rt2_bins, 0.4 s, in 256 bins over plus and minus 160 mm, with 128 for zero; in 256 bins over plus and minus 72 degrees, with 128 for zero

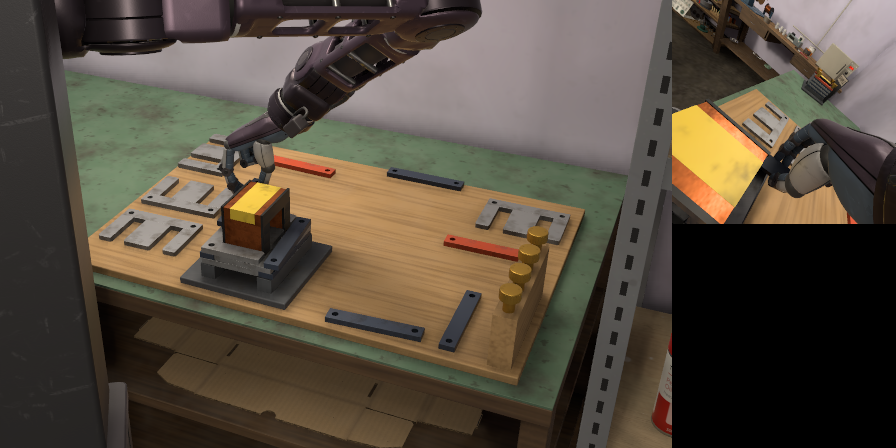R 370 -286 86, -6 6 -100, 49 87 2, 14, tips 12 25 105, 19 52 105, 6 52 104, -9 36 47, -18 35 43. Base. Camera -756 -202 700, 85 -15 -51, -17 -98 1

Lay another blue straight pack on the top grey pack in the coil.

0 121 129 122 128 128 128 254 128 128 128 128 129 128 128 128 128 128 128 128 128 128 128 128 128 128
